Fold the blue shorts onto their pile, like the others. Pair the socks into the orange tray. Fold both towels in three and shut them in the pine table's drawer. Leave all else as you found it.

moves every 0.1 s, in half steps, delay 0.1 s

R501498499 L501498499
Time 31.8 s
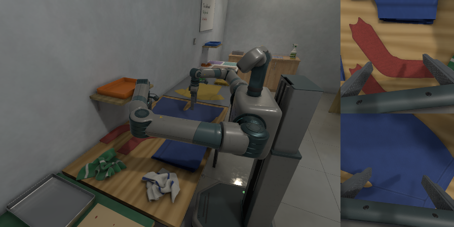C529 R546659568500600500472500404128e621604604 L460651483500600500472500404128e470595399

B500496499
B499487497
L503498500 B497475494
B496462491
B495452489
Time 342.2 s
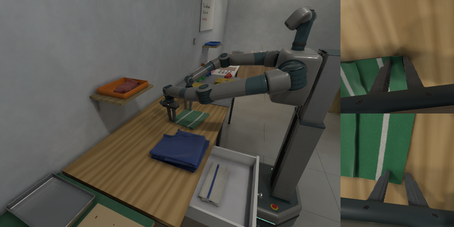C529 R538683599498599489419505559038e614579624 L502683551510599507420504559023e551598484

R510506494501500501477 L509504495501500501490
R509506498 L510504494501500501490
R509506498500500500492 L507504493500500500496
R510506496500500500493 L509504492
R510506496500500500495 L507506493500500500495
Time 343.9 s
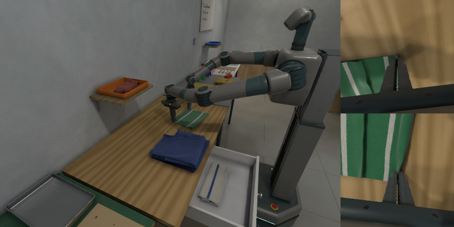C529 R541677597495600492419501559004e616572628 L506677549506600507419501559005e548597472

R540430473513502518500 L540430473512498519500
R550444466516502521500 L549444467514498522500
R556456461518502524500 L556458461517498522500
R562470458520504525500 L561472457520498525500e505502383
R565482456520504528500e508480506 L562482455522496528500
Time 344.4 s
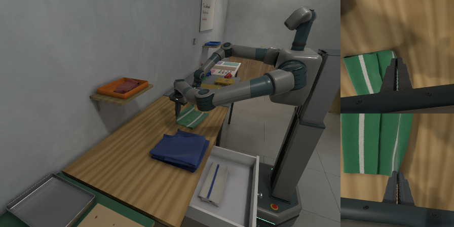C529 R550666590480598504422481559004e621555632 L515666542490598517420481557005e546595448

R565496456522504531500e502512506 L564496454524496530500
R562508455525504534500e492536497 L563508457524496533500
R556518458525504537500e477550477 L560518460525498534500
R555528459525504537500 L559528461525498534500
R550536463523504535500 L555536462525498534500
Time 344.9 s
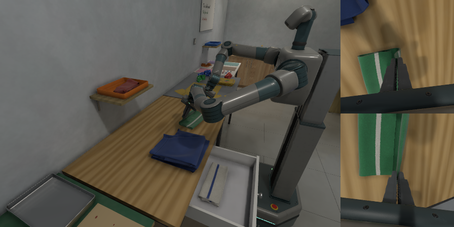C529 R562668582461590520429457556004e619561631 L526667534469590531425457550004e552602426

R546542464521504532500 L550540466524498530500
R538542471517502525500 L541542474518498524500
R530536479512502519500 L531536481513498518500
R519522488 L519522491
hold
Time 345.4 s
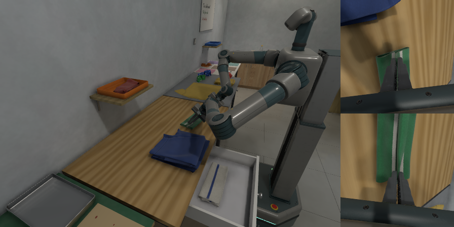C529 R570676575446578531440438551004e613576624 L535676528454578543434438542004e560612415

R503502500503500503500
L503500500
hold
hold
R503498500 L503498500501500501500
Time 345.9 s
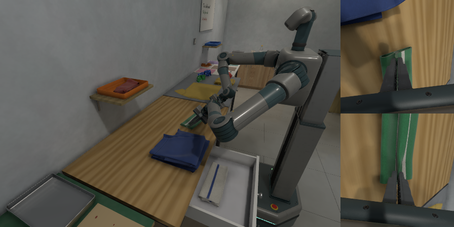C529 R570677575444577532441436550004e613577623 L535677527453577543434437541004e561612414

hold
R504498502
hold
hold
hold
hold
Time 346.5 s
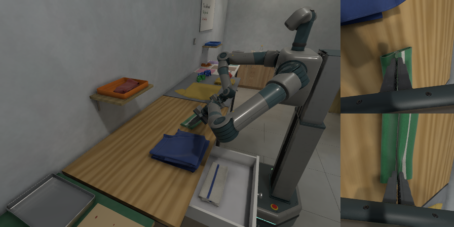C529 R570677575444577532441436550004e613577623 L535677527453577544435436541004e561613414

R501494501500500500522 L500494503499500501522
R501490501e498492494 L500490503
Re497488497 L500490503
hold
hold
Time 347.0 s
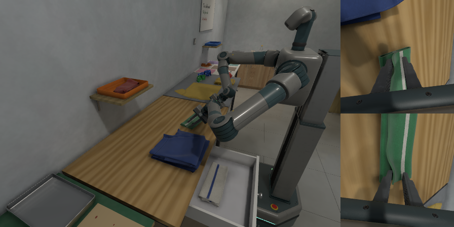C529 R570676575444577532441436550026e613575623 L535676528452577543435436541026e560612415

R503498500 L504498499
R513500491496500496500 L516500491496500496500
R528502480492500488504 L529502482492500488504
R546502470483498478500 L546502470484502479500
R557498462479498470500 L556498464479504470500
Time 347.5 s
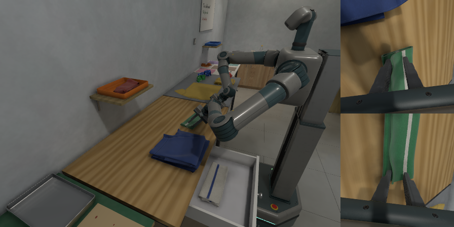C529 R574676573449581529438442552030e613575623 L539676525457581540432442544030e560611414

R555478462475496466500e517454528 L556478464476504467500
R546460467475496466500e518436529 L548458470475504466500
R531456478480496472500 L532454479475502466500
R521464487484494479500 L519462488474500464500
R510478496490488485500 L510478496475492463500
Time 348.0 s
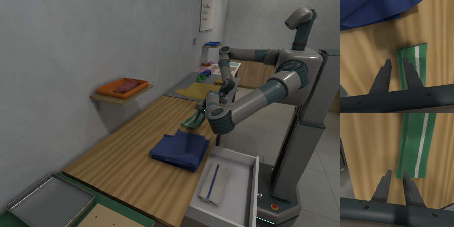C529 R582670566467593515426465557030e617565629 L547670519478594525422467553030e555601417

R503490500492480488503 L504486502477486465503
R500494503495474491500 L501492504478478466500
R500498503498468491500 L498496504481472469500
R498498504499464493500 L497496505485466474500
R496498504500460494500e508472506 L497498505487464477505
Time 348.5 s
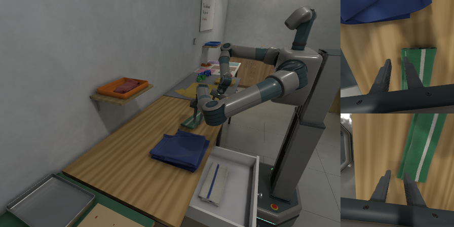C529 R582669567472596505413473541033e620560632 L546669519500600508408497540036e550598428

R493500507500458497500 L494498505490460480500
R493498507500458497504e513486512 L493498507491458481500
R491498508500456497500e521502524 L491498508493458483500
R491500508503456497500e522514528 L491500508494458484504
R490500509503454497500 L490500509496456487500
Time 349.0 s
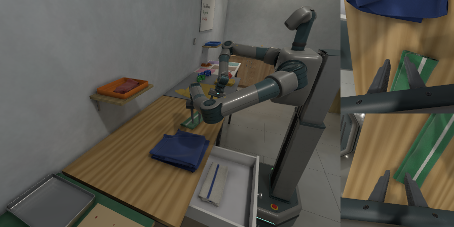C529 R580669568474596498404474515037e623557636 L545669521511599504402511514039e549599433

R488500511501456499503 L488500511498456489500
R487498512503454500500e513500512 L487500509498456489500
R487500512503454500500e516508518 L487500509499456490503e498504510
R487500512503454500500e513504515 L485500510498454491500
R485500513503454500504e508494509 L485498513499454493500
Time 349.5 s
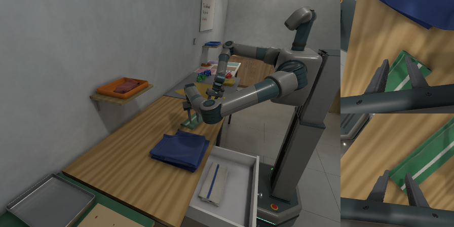C529 R576669571477597491405475479044e626558639 L541669523518598508404519479042e549600435

R484500512503454500500e508498509 L484498512499454493500
R484500515503454500500e512510513 L482500513500454494503
R482500513503454500500e511508512 L481500514500454494500
R482500516501454501503 L481500514500454497500
R481500514501454501500 L481500514500454497500
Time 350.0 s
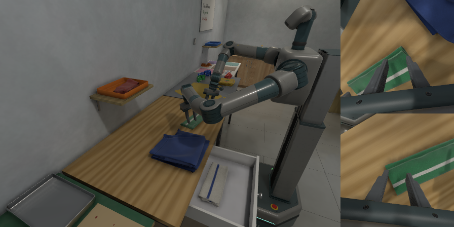C529 R573670574480597486416476451047e628558641 L538670526519597513416523451045e550601435

R481498514501454501500 L481498514500454497504
R479498516503454503500 L479498516500454497500
R481500514503456503503 L479500516500456497500
R484500515501462501500 L482500513499462499500
R487500512501470501500 L488500511499470499500
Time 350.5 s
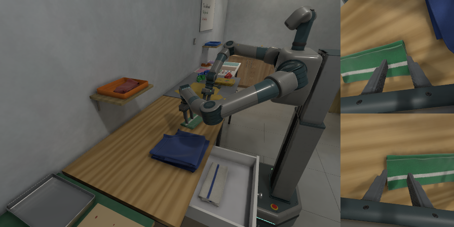C529 R568670577485597481438476426050e628558641 L533670529516597518438524426049e550603436

R493498507501480501500 L494498508500482500500
R497498503 L498498504
hold
R501498499500500500500
hold
hold
